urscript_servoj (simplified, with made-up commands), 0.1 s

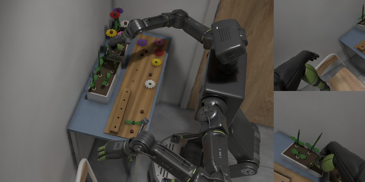R joints 76 43 -66 99 58 -76 57, 569 -156 984, -1 18 -98, 100 0 -1, 0, tips 16 37 124, 17 56 126, 6 45 66, -10 42 59, -21 40 54. L joints 54 104 -38 116 93 -67 19, 382 448 1071, 0 0 -100, -100 0 0, 96, tips 15 12 123, 21 -106 124, 4 -106 125, -13 -107 122, -28 -104 102. Torso joints 395. Base. Camera 221 992 2254, 11 -60 -80, -97 -25 5
right: servoj([1.3182, 0.7483, -1.1523, 1.7364, 1.0069, -1.3204, 0.9889])
right: rq_move(255)
right: set_thumb([0.016, 0.037, 0.124])
right: set_index([0.017, 0.056, 0.126])
right: set_middle([0.006, 0.045, 0.066])
right: set_ring([-0.010, 0.042, 0.059])
right: set_little([-0.021, 0.040, 0.054])
left: servoj([0.9471, 1.8078, -0.6606, 2.0250, 1.6318, -1.1608, 0.3307])
left: rq_move(0)
left: set_thumb([0.015, 0.012, 0.123])
left: set_index([0.021, -0.106, 0.124])
left: set_middle([0.004, -0.106, 0.125])
left: set_ring([-0.013, -0.107, 0.122])
left: set_little([-0.028, -0.104, 0.102])
set_torso([0.395])
set_base([0.000, 0.000, 0.0000])

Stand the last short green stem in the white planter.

right: servoj([1.3118, 0.7422, -1.1502, 1.6818, 1.0084, -1.2903, 0.9462])
right: set_thumb([0.017, 0.045, 0.122])
right: set_index([0.017, 0.048, 0.123])
right: set_middle([0.006, 0.044, 0.065])
right: set_ring([-0.010, 0.043, 0.057])
right: set_little([-0.022, 0.041, 0.053])
left: servoj([0.9476, 1.8094, -0.6608, 2.0262, 1.6328, -1.1605, 0.3306])
set_base([0.000, 0.000, 0.0001])
